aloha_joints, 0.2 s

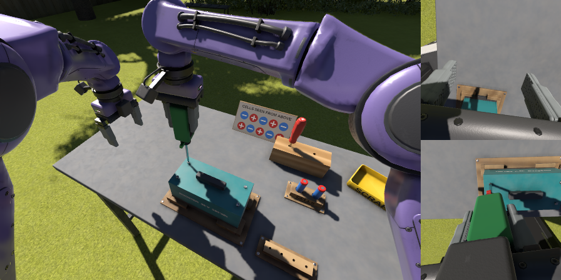R joints 137 -9 59 60 1 -106 104, 482 87 270, 1 0 -100, -26 -97 -1, 46. L joints 151 -11 -15 90 40 -77 -109, 537 280 184, 0 0 -100, 91 -41 0, 94. Torso joints 673. Base. Head 3 45. Camera 128 3 571, 70 3 -71, 5 -100 0
[2.638, -0.192, -0.269, 1.565, 0.702, -1.345, -1.904, 1.00, 2.383, -0.153, 1.037, 1.053, 0.018, -1.855, 1.807, 0.49, 0.673, 0.000, 0.000, 0.000, 0.048, 0.793]

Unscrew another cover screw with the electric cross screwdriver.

[2.628, -0.189, -0.270, 1.552, 0.702, -1.352, -1.900, 1.00, 2.364, -0.161, 1.030, 1.052, 0.009, -1.844, 1.799, 0.38, 0.672, 0.000, 0.000, 0.000, 0.048, 0.793]
